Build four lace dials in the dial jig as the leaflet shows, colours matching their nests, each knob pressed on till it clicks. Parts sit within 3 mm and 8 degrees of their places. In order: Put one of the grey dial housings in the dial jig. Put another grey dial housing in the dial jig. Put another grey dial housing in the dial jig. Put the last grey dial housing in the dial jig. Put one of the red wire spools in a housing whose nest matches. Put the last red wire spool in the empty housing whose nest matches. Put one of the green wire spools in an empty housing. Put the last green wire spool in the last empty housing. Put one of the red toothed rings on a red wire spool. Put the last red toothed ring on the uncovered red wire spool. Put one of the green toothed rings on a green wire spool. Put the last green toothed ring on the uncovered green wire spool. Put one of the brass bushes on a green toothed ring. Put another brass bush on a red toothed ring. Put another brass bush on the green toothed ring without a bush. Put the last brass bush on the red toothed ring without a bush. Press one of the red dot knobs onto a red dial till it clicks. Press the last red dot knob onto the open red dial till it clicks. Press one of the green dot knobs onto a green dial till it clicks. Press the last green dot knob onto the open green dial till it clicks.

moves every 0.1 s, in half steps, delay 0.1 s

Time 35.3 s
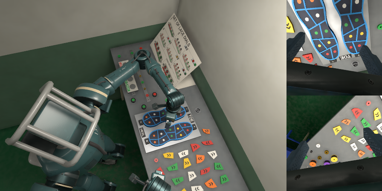C563 R515716254500600500523500597110e468670196 L541748344500600500524500597110e505707409

hold
hold
L502502501500500500460
L515508506500500500460
L529518515500500500460
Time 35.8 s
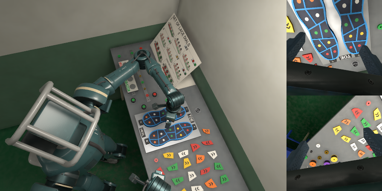C563 R515716254500600500523500597110e468670196 L541748344500600500524500597104e505707409

L553532526500500500460
L573544536500500500460
L582550541500500500462
L586550542
L586550542
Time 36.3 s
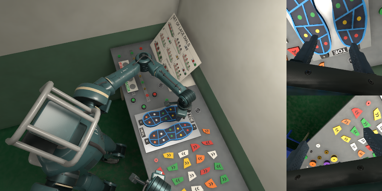C563 R515716254500600500523500597110e468670196 L559759353500600500523500597059e506710407

L586550542
L586550542500498500500
L586548542
L586544542
L582540539
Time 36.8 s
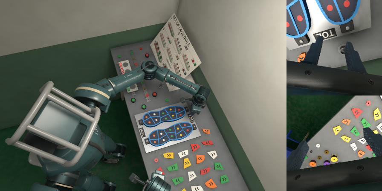C563 R515716254500600500523500597110e468670196 L582772364499600500522500597044e513715398

L562532529
L542520519
L522508509
hold
L502500501
